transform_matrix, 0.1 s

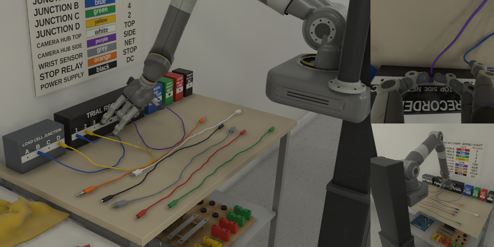R 737 77 53, 48 8 -87, -8 100 5, 9, tips 0 -19 159, 30 95 176, 0 13 161, -30 95 176. Base. Camera -388 1323 761, 52 -76 -40, -82 -58 3
matrix: -0.872 -0.081 0.483 0.737 -0.046 0.995 0.085 0.077 -0.488 0.052 -0.871 0.053; gripper: 0.009; thumb: 0.000 -0.019 0.159; index: 0.030 0.095 0.176; middle: 0.000 0.013 0.161; ring: -0.030 0.095 0.176
base: 0.000 0.000 0.000

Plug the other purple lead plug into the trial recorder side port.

matrix: -0.869 -0.086 0.488 0.748 -0.049 0.995 0.088 0.079 -0.493 0.053 -0.868 0.055; gripper: 0.000; thumb: 0.000 -0.002 0.148; middle: 0.000 -0.014 0.143; ring: -0.030 0.096 0.176
